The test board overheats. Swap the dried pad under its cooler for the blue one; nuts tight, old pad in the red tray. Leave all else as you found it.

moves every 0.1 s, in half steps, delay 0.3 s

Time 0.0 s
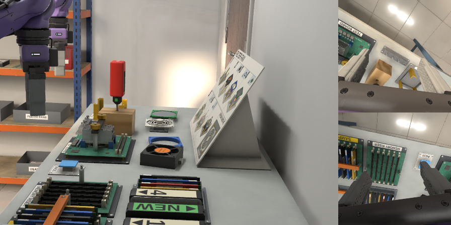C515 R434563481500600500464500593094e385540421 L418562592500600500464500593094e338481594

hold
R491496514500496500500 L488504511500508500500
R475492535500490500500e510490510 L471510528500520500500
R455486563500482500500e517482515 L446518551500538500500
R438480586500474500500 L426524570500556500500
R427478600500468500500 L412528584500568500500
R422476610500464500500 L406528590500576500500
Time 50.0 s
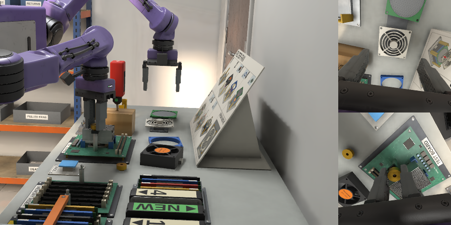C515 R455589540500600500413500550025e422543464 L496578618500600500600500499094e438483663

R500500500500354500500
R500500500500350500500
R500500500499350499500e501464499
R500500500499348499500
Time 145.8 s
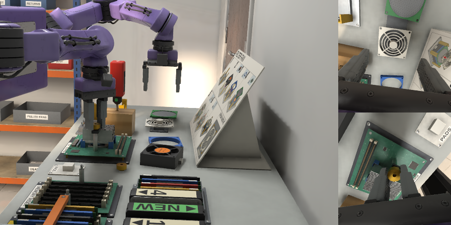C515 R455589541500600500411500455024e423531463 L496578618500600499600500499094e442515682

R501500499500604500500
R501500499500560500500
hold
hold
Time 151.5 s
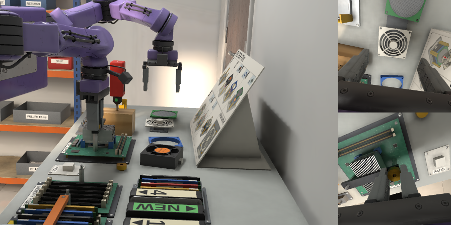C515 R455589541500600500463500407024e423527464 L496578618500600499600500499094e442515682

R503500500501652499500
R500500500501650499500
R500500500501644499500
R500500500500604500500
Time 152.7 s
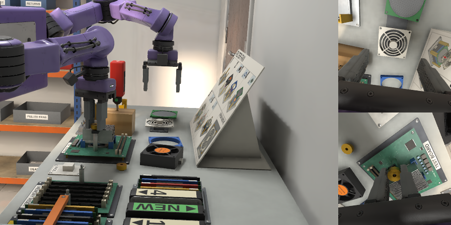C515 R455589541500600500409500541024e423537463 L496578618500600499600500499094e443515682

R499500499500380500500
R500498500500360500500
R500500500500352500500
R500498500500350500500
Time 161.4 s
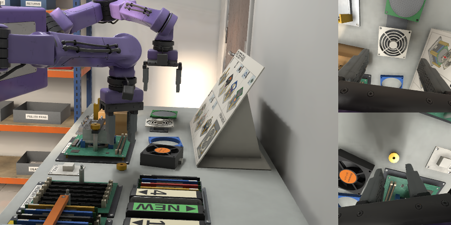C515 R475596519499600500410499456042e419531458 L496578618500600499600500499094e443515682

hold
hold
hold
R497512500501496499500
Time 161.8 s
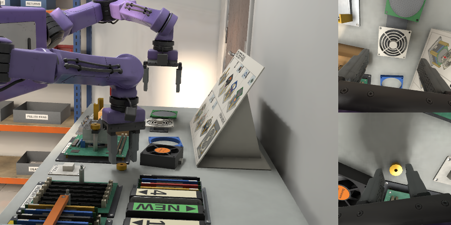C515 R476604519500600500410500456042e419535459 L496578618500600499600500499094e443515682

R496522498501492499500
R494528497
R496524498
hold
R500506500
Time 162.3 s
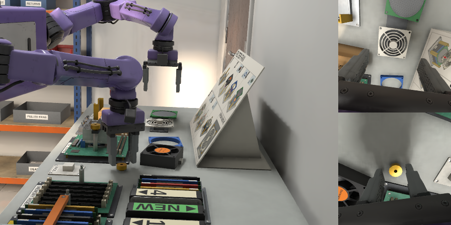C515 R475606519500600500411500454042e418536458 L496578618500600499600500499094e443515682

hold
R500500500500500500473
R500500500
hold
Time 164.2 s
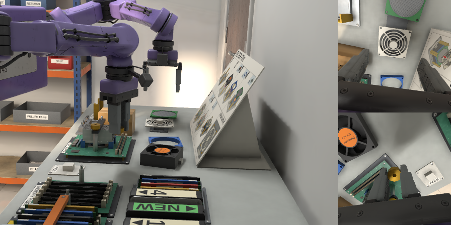C515 R471584529500600500467500406024e422522463 L496578618500600499600500499094e443514682

R447500625501376499500
R453504613501380501500
R462512594501396501500
R471520571501416501500
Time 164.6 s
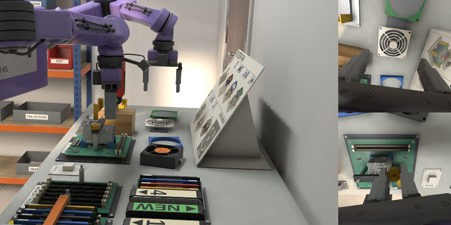C515 R462583550500600499535499406024e429518476 L496578618500600499600500499094e443514682

R482520542501448499500
R490512521501472499500
hold
hold
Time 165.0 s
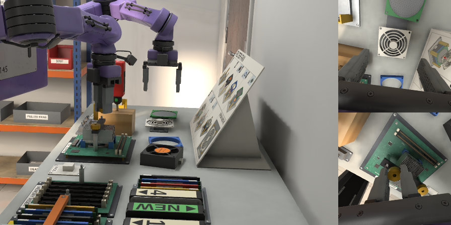C515 R456585565500600500580500439024e433518486 L496578618500600499600500499094e443514682

R500500500
hold
hold
R500502497
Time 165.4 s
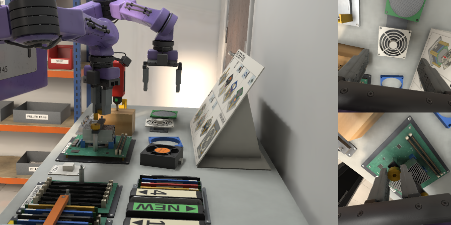C515 R455586567500600500584500446024e434518486 L496578618500600499600500499094e443514682

R499504499
R499506499
R500510500
R500510500
R500512500
R500512500
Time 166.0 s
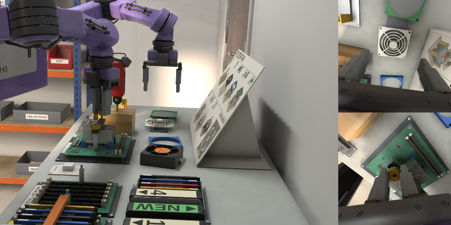C515 R455586566500600500584500446024e434518486 L496578618500600499600500499094e443514682

R500510500
R500506500
R500504500500500500500
hold
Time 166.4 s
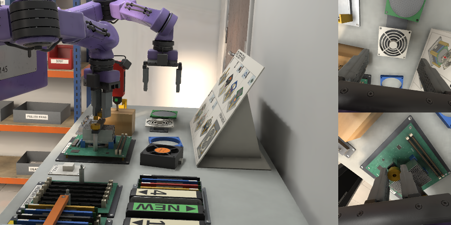C515 R455588566500600500584500446024e434519486 L496578618500600499600500499094e443514682

hold
R500504500500520500500
R500504500500544500500
R500504500500582500500
R500504500500614500500
R500504500500638500500
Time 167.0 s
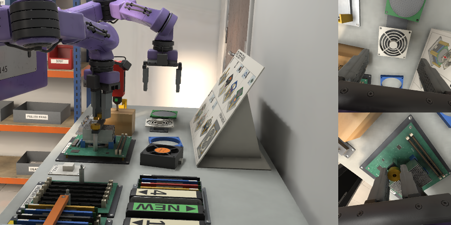C515 R455588566500600500581500442024e434520486 L496578618500600499600500499094e443514682

R500504500500648500500
R500504500501652501500
R500504500500652500500
R500504500500652500500
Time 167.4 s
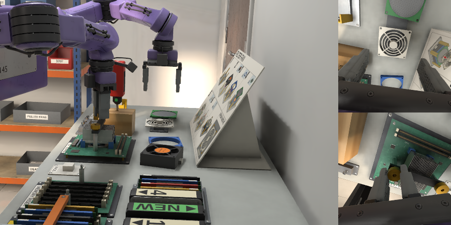C515 R455589567500600500534500406024e434523486 L496578618500600499600500499094e443514682

R500504500500652500500e503542497
R500504500500654500500
R500504500500654500500
R500504500500654500500
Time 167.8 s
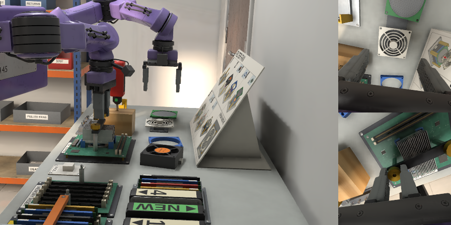C515 R455589567500600500454500411024e435528485 L496578618500600499600500499094e443514682

R500504500500652500500
R500504500500652500500
R500504500500646500500
R500504500500606500500
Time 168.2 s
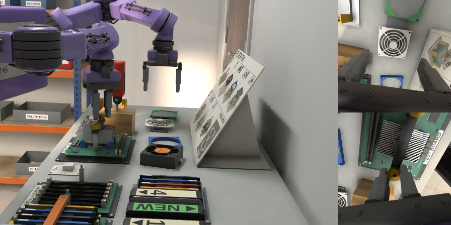C515 R455589567500600500403500476024e435534485 L496578618500600499600500499094e443515682

R500504500500562500500
hold
hold
hold
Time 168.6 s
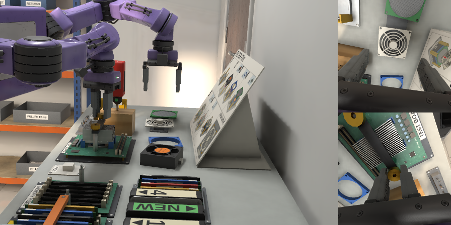C515 R455589567500600500411500545024e435539486 L496578618500600499600500499094e443514682

hold
R500500500
hold
hold
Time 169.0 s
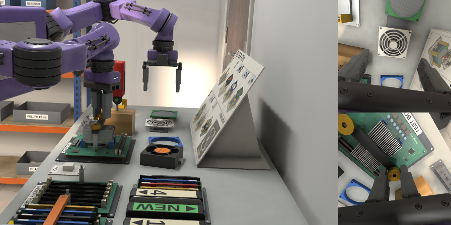C515 R455589567500600500414500551024e435540486 L496578618500600499600500499094e443514682

hold
R500502500500476500511
R500502500500448500500
R500502500500410500500
R499500499501382501500
R499500499501362501500
R499500499500352500500
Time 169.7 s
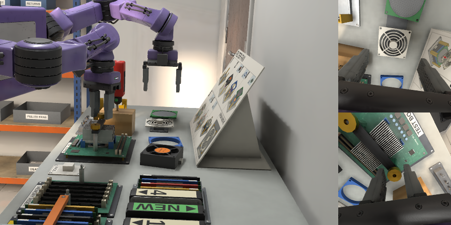C515 R455589567500600500407500537035e435538486 L496578618500600499600500499094e443514682

R500500500501350499500
R500500500501348499500
R500498500500350500500
R501498499500350500500
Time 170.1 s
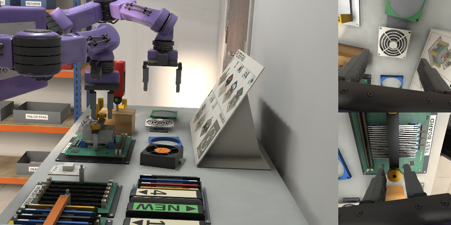C515 R455589567500600500407500464035e435532485 L496578618500600499600500499094e443514682

R500498500500350500500
R500498500500348500500
R500498500500348500500
R499500499500348500500
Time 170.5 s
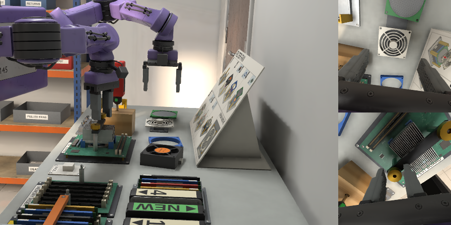C515 R455589567500600500464500407035e435526486 L496578618500600499600500499094e443514682

R500500500501350501500
R500500500501356501500
R500498500501396501500
R501498499500444500480
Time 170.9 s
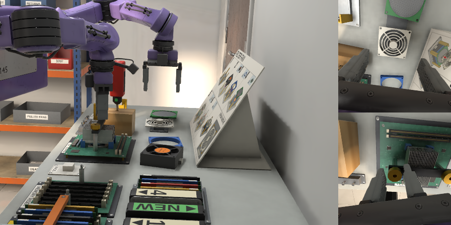C515 R455589567500600500545500411035e434521486 L496578618500600499600500499094e443514682

R499500499500500500500
R500500500500544500500
R500500500500588500500
R500500500500620500500
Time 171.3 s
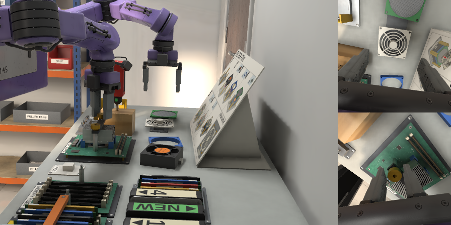C515 R455589567500600500585500447025e434519487 L496578618500600499600500499094e443514682

R500500500500640500500
R500500500500648500500
R500500500500650500500e503532494
R500500500500650500500
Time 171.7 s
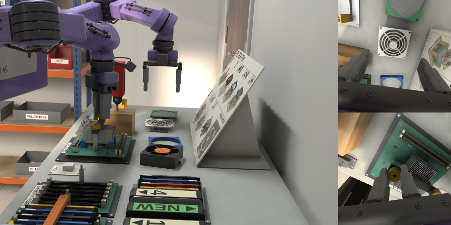C515 R455589567500600500552500414024e434522486 L496578618500600499600500499094e443514682

R500500500500650500500
R500500500499652501500
R500500500499652501500
R499500501499652501500
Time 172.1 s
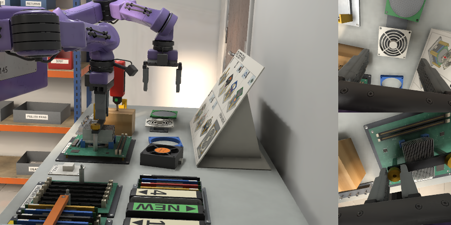C515 R455589567500600500472500404024e435527485 L496578618500600499600500499094e443515682

R499500501499652501500
R499500501500650500500
R499500501500650500500
R499500501500644500500
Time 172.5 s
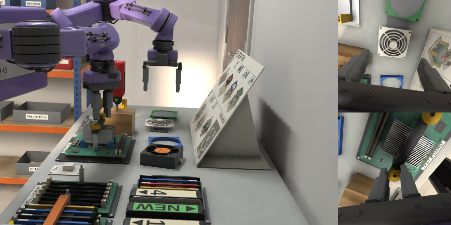C515 R455589566500600500410500457024e435532485 L496578618500600499600500499094e443515682

R499500501500606500500
hold
hold
R500500500500506500500
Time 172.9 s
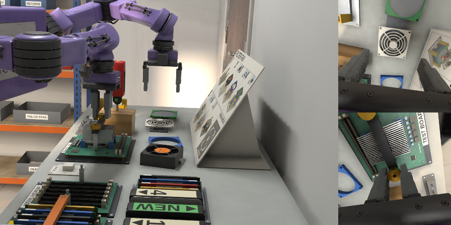C515 R455589566500600500407500536024e435538485 L496578618500600499600500499094e443515682

hold
hold
R500500500500476500511
R500500500500448500500
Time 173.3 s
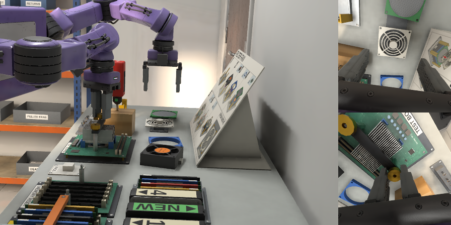C515 R455589566500600500414500551024e435538485 L496578618500600499600500499094e443515682

R500500500500410500500
R500500500500380500500
R500500500500362500500
R500500500500354500500
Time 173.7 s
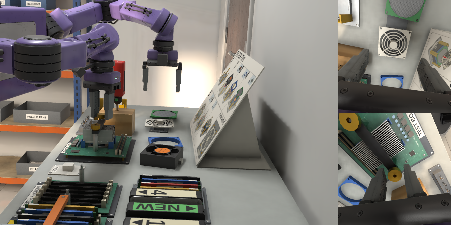C515 R455589567500600500405500531035e435537485 L496578618500600499600500499094e443515682

R500498500500350500500
R500498500501348501500
R500500500500348500500
R500500500500350500500
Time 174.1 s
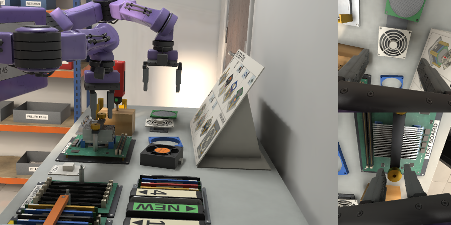C515 R455589567500600500411500455035e435531485 L496578618500600499600500499094e443515682

R500500500500350500500
R500498500500350500500
R500500500501348501500
R500498500501348501500
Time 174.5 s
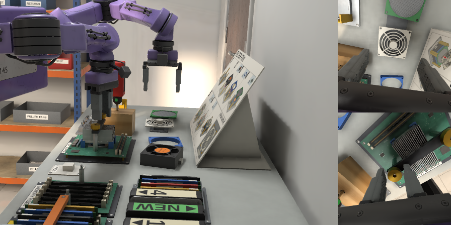C515 R455589567500600500474500404035e435525486 L496578618500600499600500499094e443515682

R501500499501348501500
R501500499501356499500
R500500500501396499500
R499500499500446500480
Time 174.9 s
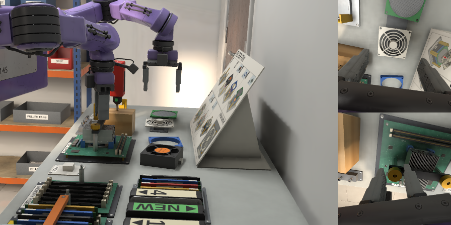C515 R455589567499600500554500416035e434521487 L496578618500600499600500499094e443515682

R500498500500502500500
R500500500500544500500
R500500500500586500500e503522494
R500500500500618500500
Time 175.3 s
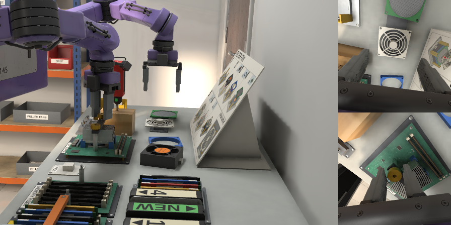C515 R455589567500600500584500446025e434519487 L496578618500600499600500499094e443515682

R500500500500640500500
R500500500500648500500
R500500500500650500500
R500500500500650500500
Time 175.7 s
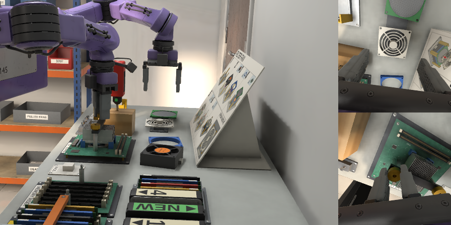C515 R455589567500600500543500410025e434522486 L496578618500600499600500499094e443515682

R500500500500652500500
R500500500500652500500
R500500500500652500500
R500500500500652500500
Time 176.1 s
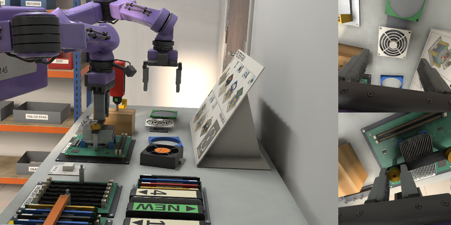C515 R455589567500600500462500407025e435527485 L496578618500600499600500499094e443515682

R500500500499652501500
R500500500499650501500
R500500500500650500500
R500500500500644500500
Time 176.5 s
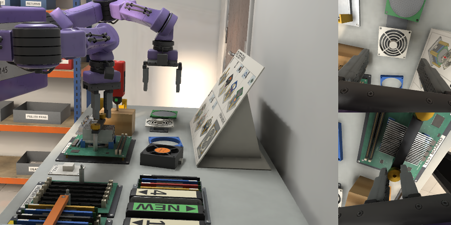C515 R455589567500600500406500466025e435532485 L496578618500600499600500499094e443515682

R500500500500606500500
hold
hold
R500500500500506500500
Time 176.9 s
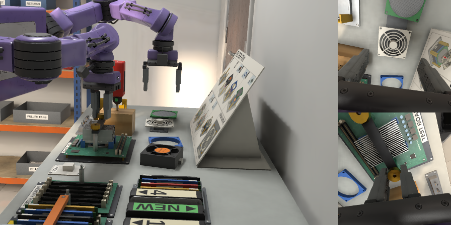C515 R455589567500600500409500542025e435538485 L496578618500600499600500499094e443515682

hold
hold
hold
R500500500500476500511
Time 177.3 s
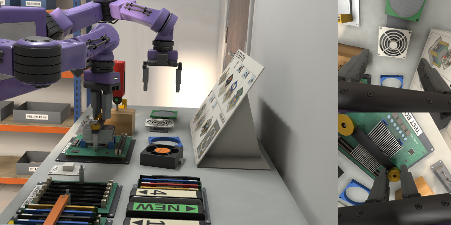C515 R455589567500600500414500551025e435538485 L496578618500600499600500499094e443515682

R500500500500448500500
R500500500500410500500
R500498500501382501500
R500498500501362501500
R500498500500352500500
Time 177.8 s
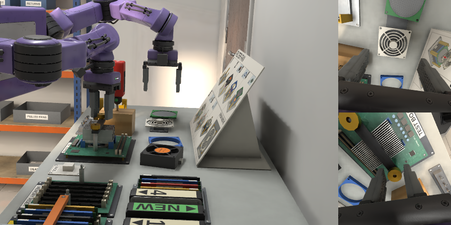C515 R455589567500600500405500531036e435537485 L496578618500600499600500499094e443515682

R500500500500350500500
R500500500501348499500
R500500500500350500500
R500500500500348500500
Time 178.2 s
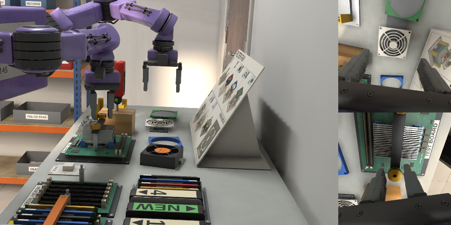C515 R455589567500600500411500455036e435531485 L496578618500600499600500499094e443515682

R500500500500350500500
R500498500501350501500
R499500499501350501500
R500498500501348501500
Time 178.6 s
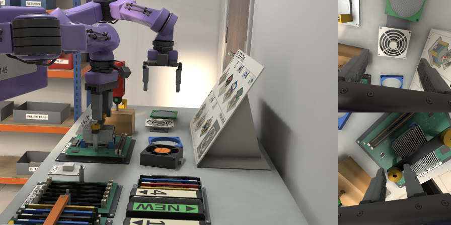C515 R455589567500600500474500403036e435525486 L496578618500600499600500499094e443515682

R499500499500348500500
R500498500501356499500
R500500500501396499500
R500500500500444500480
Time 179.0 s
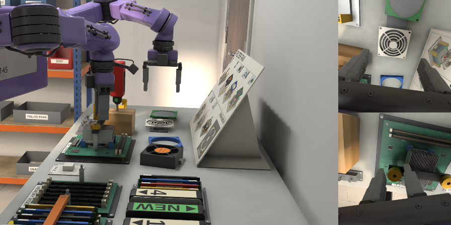C515 R455589567499600500554500416036e434521487 L496578618500600499600500499094e443515682

R501500499500500500500
R501500499500544500500
R500500500500588500500
R500500500500620500500
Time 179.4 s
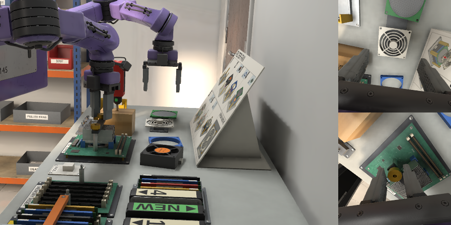C515 R455589567500600500584500446025e434519487 L496578618500600499600500499094e443515682

R500500500500640500500e503528492
R500500500500648500500
R500500500500650500500
R500500500500650500500
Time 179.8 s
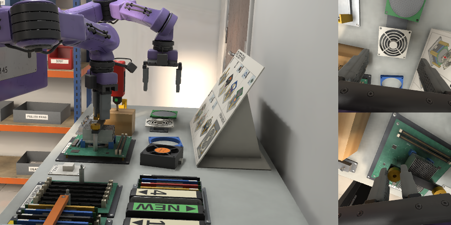C515 R455589567500600500543500410025e434521486 L496578618500600499600500499094e443515682

R500500500500652500500
R500500500500652500500
R500500500500652500500
R500500500500650500500
